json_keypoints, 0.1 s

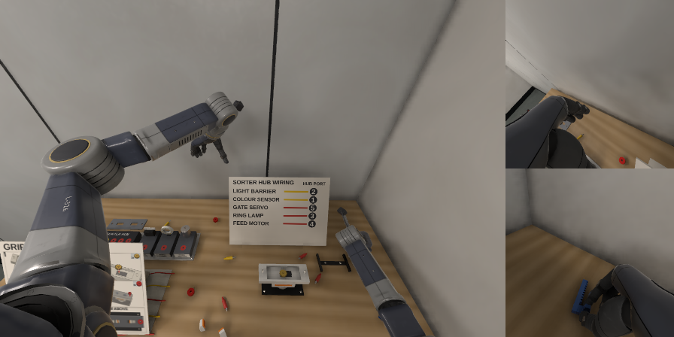R 644 -295 21, 35 12 -93, 33 -94 1, 0, tips 15 37 124, 16 57 125, 6 44 69, -10 41 61, -21 40 56. L 636 285 383, 13 -8 -99, -36 -93 3, 96, tips 15 12 123, 21 -106 124, 4 -106 125, -13 -107 122, -28 -104 102. Base. Camera 120 20 754, 77 18 -61, 22 -98 0
{"right": {"points": [601.2, -309.6, 132.3, 640.2, -285.8, 20.8, 646.9, -304.7, 20.9], "thumb": [14.8, 37.5, 123.9], "index": [15.9, 57.5, 125.0], "middle": [6.3, 43.8, 69.2], "ring": [-9.7, 40.5, 61.3], "little": [-21.2, 39.8, 55.6]}, "left": {"points": [620.2, 294.7, 501.8, 615.2, 230.7, 385.0, 657.2, 338.8, 381.6], "thumb": [15.0, 12.0, 123.1], "index": [21.1, -105.7, 124.2], "middle": [4.0, -106.2, 125.3], "ring": [-12.6, -106.9, 121.5], "little": [-28.1, -104.4, 102.2]}, "base": [0.0, 0.0, 0.000]}

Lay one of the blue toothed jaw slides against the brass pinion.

{"right": {"points": [601.3, -309.6, 132.3, 640.3, -285.8, 20.9, 646.9, -304.6, 21.0], "thumb": [16.8, 47.5, 120.5], "index": [17.1, 46.9, 121.2], "middle": [6.3, 43.7, 67.2], "ring": [-9.7, 40.6, 59.1], "little": [-20.9, 39.8, 54.9]}, "left": {"points": [620.1, 294.5, 501.8, 615.3, 230.5, 384.9, 657.2, 338.6, 381.6]}, "base": [-0.1, 0.2, 0.000]}
